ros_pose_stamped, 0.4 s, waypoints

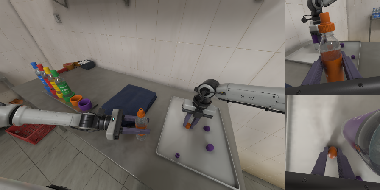R 511 -161 22, 0 0 -100, -12 -99 0, 26. L 396 59 110, 25 -95 -17, -97 -25 0, 47. Base. Head 14 40. Camera 153 20 502, 74 18 -64, 24 -97 0
right_pose: {position: {x: 0.5107, y: -0.1614, z: 0.0217}, orientation: {x: -0.998, y: 0.058, z: 0.001, w: 0.001}}
right_gripper: {position: 0.0257}
left_pose: {position: {x: 0.3955, y: 0.0586, z: 0.1103}, orientation: {x: 0.604, y: -0.468, z: 0.510, w: 0.396}}
left_gripper: {position: 0.0468}
base: {forward: 0.0000, left: 0.0000, turn_left: 0.000}
head: {pan: 0.239, tilt: 0.700}

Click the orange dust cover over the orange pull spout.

right_pose: {position: {x: 0.5108, y: -0.1614, z: 0.0279}, orientation: {x: -0.998, y: 0.057, z: 0.000, w: 0.002}}
right_gripper: {position: 0.0155}
left_pose: {position: {x: 0.3956, y: 0.0584, z: 0.1104}, orientation: {x: 0.604, y: -0.467, z: 0.510, w: 0.395}}
left_gripper: {position: 0.0432}
base: {forward: -0.0001, left: 0.0000, turn_left: 0.000}
head: {pan: 0.242, tilt: 0.700}
